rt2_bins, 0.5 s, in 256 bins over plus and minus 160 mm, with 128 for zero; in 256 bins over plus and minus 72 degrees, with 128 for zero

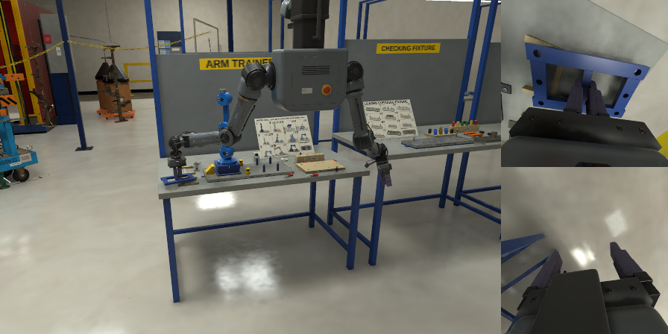R 117 -594 717, -33 -13 -93, -89 37 27, 94. L 372 615 797, -1 0 -100, -19 98 0, 13. Base. Camera -1518 684 1456, 92 -24 -31, -26 -97 -2

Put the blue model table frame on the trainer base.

0 128 128 128 128 128 128 1 95 81 182 133 118 142 255 128 128 128
